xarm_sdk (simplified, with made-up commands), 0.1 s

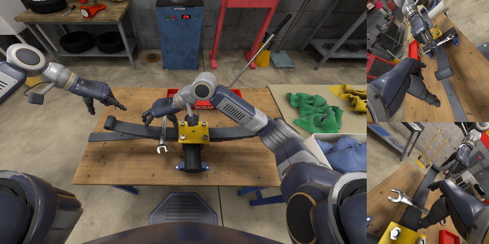R 396 89 189, 0 17 -99, 1 99 17, 96, tips 15 -12 123, 24 106 124, 7 106 125, -10 40 66, -21 39 60. L 436 290 230, 0 0 -100, -17 99 0, 72, tips 16 12 123, 15 -106 124, 6 -43 77, -10 -41 66, -21 -39 59. Base. Head 0 56. Camera 105 2 644, 56 0 -83, 0 -100 0
right.set_servo_cartesian([396.1, 88.9, 189.0, 170.3, -0.1, 179.4])
right.set_gripper_position(850)
right.move_thumb(14.8, -12.2, 122.6)
right.move_index(24.1, 106.1, 124.2)
right.move_middle(6.6, 106.4, 125.1)
right.move_ring(-9.8, 40.2, 65.7)
right.move_little(-21.5, 38.7, 59.7)
left.set_servo_cartesian([435.6, 290.0, 229.9, -179.9, 0.1, -170.2])
left.set_gripper_position(636)
left.move_thumb(15.6, 12.0, 123.1)
left.move_index(15.4, -106.2, 123.5)
left.move_middle(6.0, -43.4, 76.6)
left.move_ring(-9.9, -40.5, 65.8)
left.move_little(-21.5, -38.9, 59.3)
base.move(0.0, 0.0, 0.0)
head.move(0.1, 56.1)

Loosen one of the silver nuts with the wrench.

right.set_servo_cartesian([397.6, 88.9, 189.3, 170.3, -0.1, 179.4])
right.move_thumb(14.8, -6.2, 123.5)
right.move_index(24.2, 103.2, 124.7)
right.move_middle(6.6, 103.5, 125.1)
right.move_ring(-9.8, 40.4, 65.6)
right.move_little(-21.0, 38.7, 59.2)
left.set_servo_cartesian([436.2, 287.5, 229.9, -179.9, 0.1, -170.5])
left.set_gripper_position(627)
left.move_thumb(15.1, 9.7, 123.6)
left.move_index(14.9, -102.9, 124.7)
left.move_middle(6.0, -43.4, 74.9)
left.move_ring(-9.9, -40.5, 65.9)
left.move_little(-21.3, -38.9, 59.4)
base.move(-0.1, 0.2, 0.0)
